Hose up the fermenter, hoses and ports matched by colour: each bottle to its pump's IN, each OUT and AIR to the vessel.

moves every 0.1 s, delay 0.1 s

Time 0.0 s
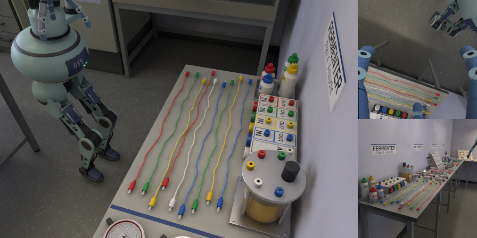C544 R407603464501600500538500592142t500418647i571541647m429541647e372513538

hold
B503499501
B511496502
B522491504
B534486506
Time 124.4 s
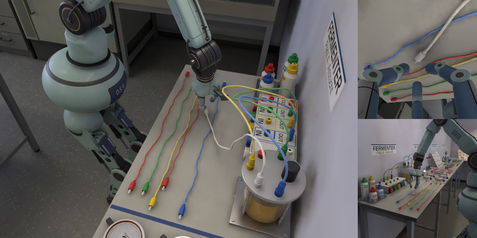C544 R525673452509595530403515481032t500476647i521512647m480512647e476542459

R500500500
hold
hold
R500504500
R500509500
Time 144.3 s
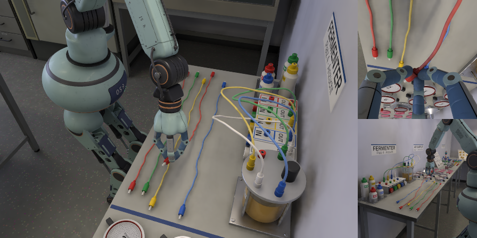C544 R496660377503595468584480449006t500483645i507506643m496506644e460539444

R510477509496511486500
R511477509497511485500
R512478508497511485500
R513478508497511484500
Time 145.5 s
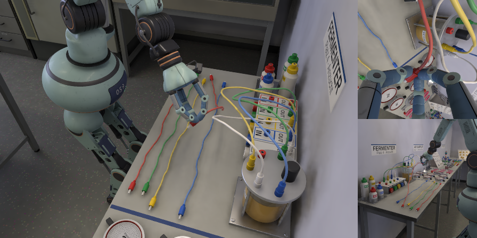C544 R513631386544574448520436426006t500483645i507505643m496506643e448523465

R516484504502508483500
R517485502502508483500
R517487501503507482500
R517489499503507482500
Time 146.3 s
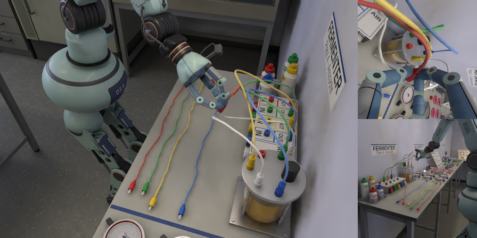C544 R528619386563551441471446421006t500483645i507505643m496506643e449523466

R521499489505507482500
R521503487505506483500
R521507484506506483500
R521511482506506483500t500521489i479486484m521485482
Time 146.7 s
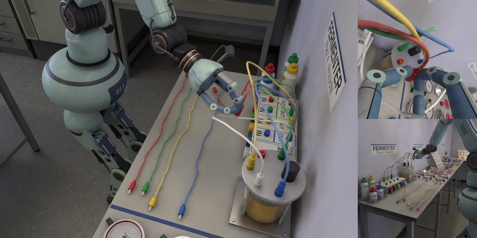C544 R538619381569539438451463421006t500483645i507505643m496506643e456527460

R522515479506506483500
R522518478506505484500
R521521479505504486500t500524486i476484480m524483478
R518520482503503489500t500527484i473483476m527481474
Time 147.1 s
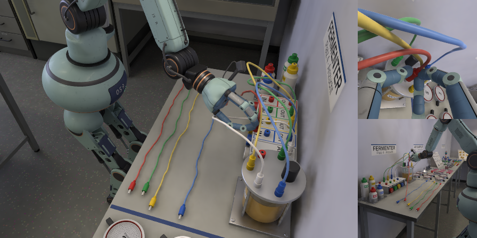C544 R547625372572527436438484424006t500483645i507505643m496506644e465538451

R514517487t500528482i472482473m528481471
R510513491t500523487i477485481m523483479
R505507495500500500500t500520489i480487485m520485483
hold
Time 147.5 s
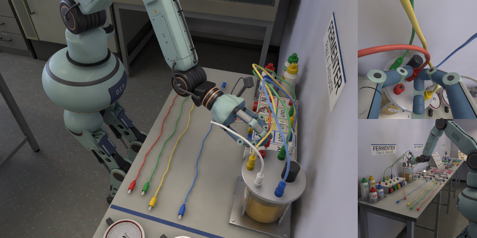C544 R553632366572523435435490425005t500484645i507506643m496506644e472547445

hold
hold
hold
hold
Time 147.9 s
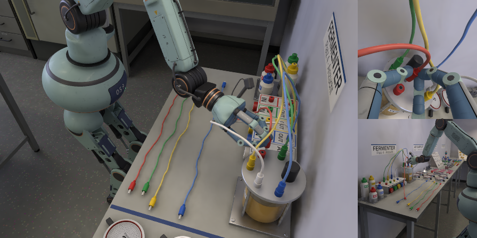C544 R553632366572523435435490425006t500484645i507506643m496506644e472548444

hold
hold
R499502502500500502500
R497505503500499504500
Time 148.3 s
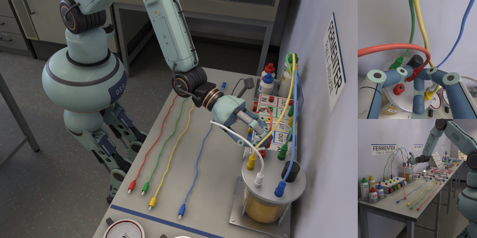C544 R553632366572524435435489425006t500484645i507506643m496506644e472548444

R498508502500499504500
R499511501
R500513500
R499513500501500500500
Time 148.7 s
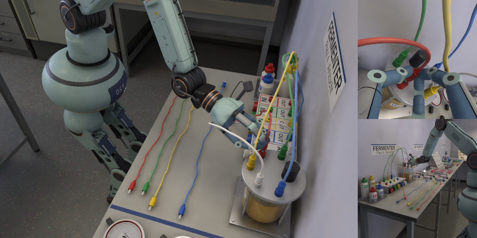C544 R552636367571527435436486424006t500484645i507506644m496506644e472548444

R499509500t500521488i478486482m521484481
Rt500524486i475484478m524483477
Rt500527483i472482474m526481473
Rt500528482i471482472m528480471
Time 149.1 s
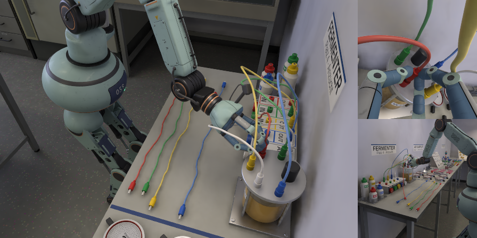C544 R552638367572526435436487424006t500484645i507506644m497506644e473550443

Ri471482473
hold
R500506499501500501500t500530479i468480468m530479466
R500509499t500531479i467480467m531478465
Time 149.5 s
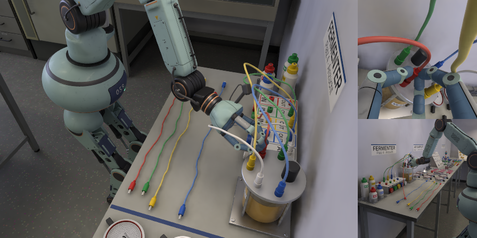C544 R552638367572526435436487424005t500484645i507506643m497506644e473550443

R500512499502500501500
R500514499503500500500t500531479i467479466
R500515499
R499514499502500501500
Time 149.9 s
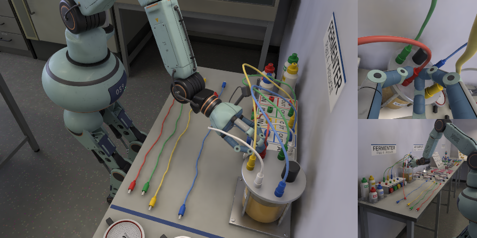C544 R552639367572526436436490424005t500485645i508506644m497506643e474551442

R499515499
Rt500527482i469481472m526480471
Rt500524486i473483477m523482477
Rt500520489i476486482m519484482
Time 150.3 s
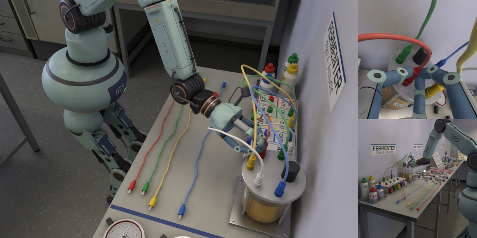C544 R552639367573526436436490424006t500484645i509506644m498506643e474552442

Rt500518491i479487485m516486485
hold
R499511498
R500505498
R500501498
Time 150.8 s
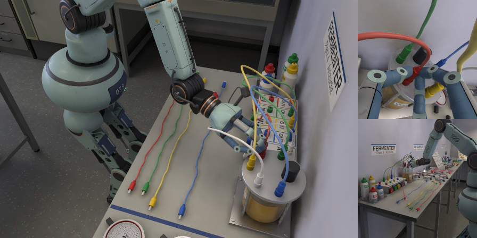C544 R552639367572526436436490424006t500484645i509506644m498506643e474552442

R500498498
R500497498
hold
Rt500520489i479487484m519486483
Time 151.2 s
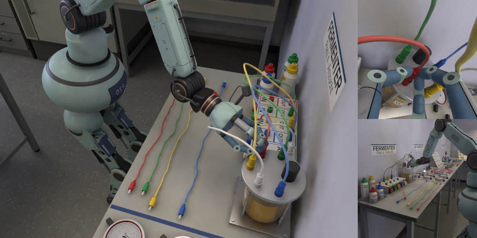C544 R552639367572528437436490423006t500483645i508505644m497505644e473550443

Rt500521488i478487483m519485482
R500500500500500500500t500522488m520485481
Ri477486481m521484480
Rt500523487i476485481m522484480
Rt500524486i475485479m523483478
hold
Rt500522487i477486481m521484480
Rt500512493i489492491m509491491
Rt500499499i505502500m491501500
Rt500493502i513506503m483506503
Rt500493502i512506503
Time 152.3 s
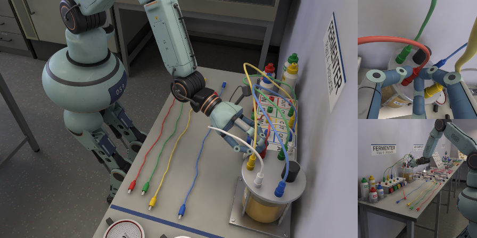C544 R552639367572528437437490423009t500482645i509506643m494506643e473550443

Rt500493502i511505503
Rt500498500i505502501
Ri503501501
hold
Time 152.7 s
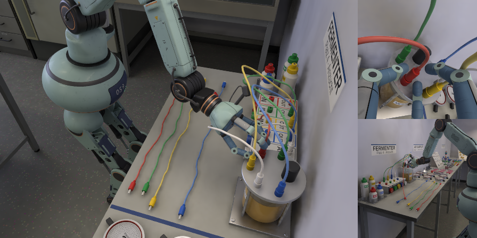C544 R552639367572528437437490423031t500476647i521512647m480512647e473550443

hold
R497499502
R491497507
R485495513501501500500
R480496520505502502500i499500500
R479498527509503505500
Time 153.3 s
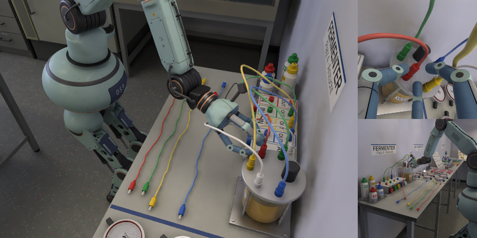C544 R548638370572529436436490424032t500476647i521512647m480512647e471547444

R480500534513503506500
R483503540516504506500
R487505544517503506500
R490506548517503506500
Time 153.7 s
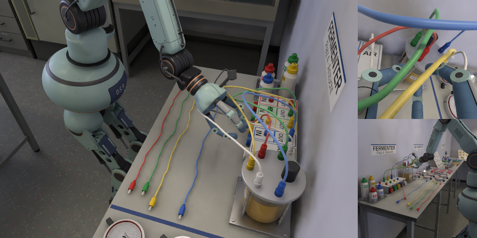C544 R540638384566545440433499426031t500476647i520512647m480512647e466537453

R489507551518503507500
R486507557518504507500
R485504563517505506500
R486501565515506506500
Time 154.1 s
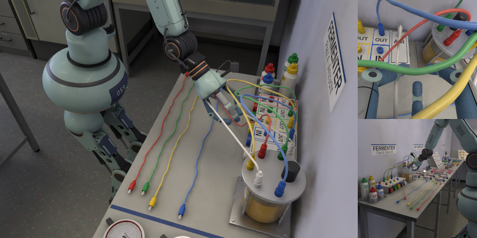C544 R539643401560566455432512428031t500476647i520512647m480512647e462530462

R496504553516505506500
R502509545517504507500
R502509545517503507500
R501508548517502507500
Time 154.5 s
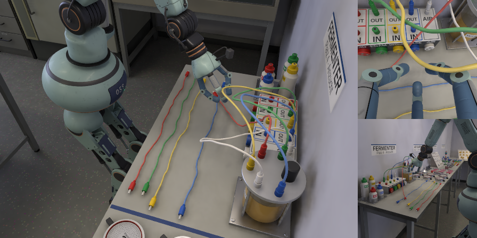C544 R535645427551580469426522436031t500476647i520512647m480512647e458525472

R501508547516502508500
R503509544516502509500
R504510542516502510500
R504512541516502510500
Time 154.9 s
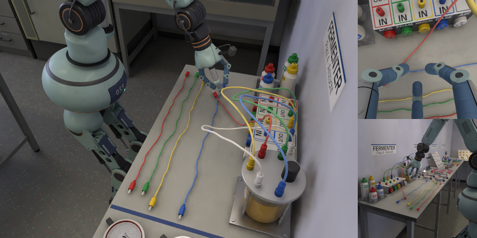C544 R535649448540591488421527445031t500476647i520512647m480512647e460525475

R503514539516502510500
R503515536515502510500
R503517533514503511500
R503520528514504512500
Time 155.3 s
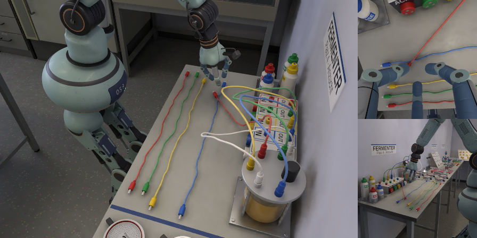C544 R536655465525596508415526454031t500476647i520512647m480512647e466529476

R502524524513504512500
R502526518512504511500
R501525510509504510500
R501523505507503507500
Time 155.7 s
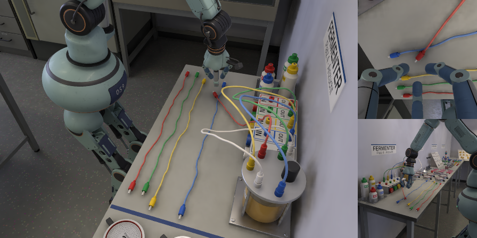C544 R536665477509596526409519463031t500476647i520512647m480512647e478538474

R500518501
R499514500
R500506500500500500500
hold
